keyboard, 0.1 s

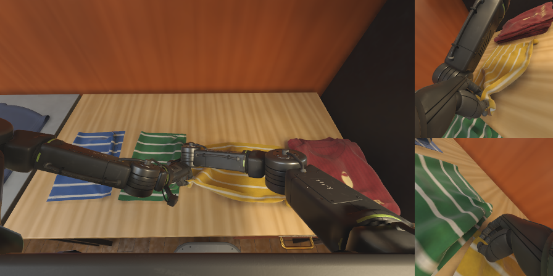R -82 688 384, 0 100 0, -15 0 99, 3, tips 14 36 101, 17 51 104, 3 52 104, -11 50 102, -24 52 92. L -72 561 212, 9 99 -11, -57 -4 -82, 0, tips 15 -44 101, 18 -48 106, 4 -32 102, -11 -39 102, -23 -39 91. Base. Head 0 54. Camera 1479, 0 81 58, 100 0 0

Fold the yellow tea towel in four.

R> z6 thumb -1 -1 1 index 0 0 1
